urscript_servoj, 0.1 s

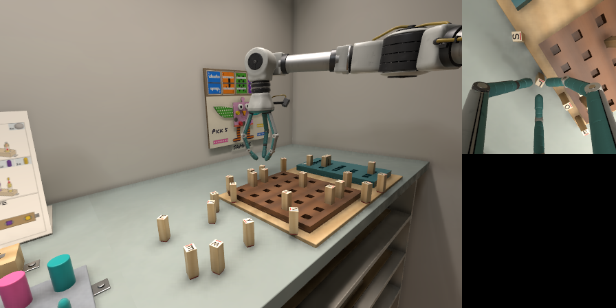R joints 100 27 -91 51 -88 94 82, 717 -170 81, 0 0 -100, -54 84 0, 27, tips 0 -20 199, 17 10 199, -17 10 199. Torso joints 285. Base. Camera 183 303 258, 81 -53 -23, -56 -83 -5
servoj([1.7438, 0.4648, -1.5839, 0.8947, -1.5337, 1.6333, 1.4358])
rq_move(216)
set_thumb([0.000, -0.020, 0.199])
set_index([0.017, 0.010, 0.199])
set_middle([-0.017, 0.010, 0.199])
set_torso([0.285])
set_base([0.000, 0.000, 0.0000])

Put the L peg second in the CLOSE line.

servoj([1.7231, 0.4679, -1.5877, 0.9019, -1.5400, 1.6110, 1.4405])
set_thumb([0.000, -0.019, 0.199])
set_base([0.000, 0.000, -0.0001])
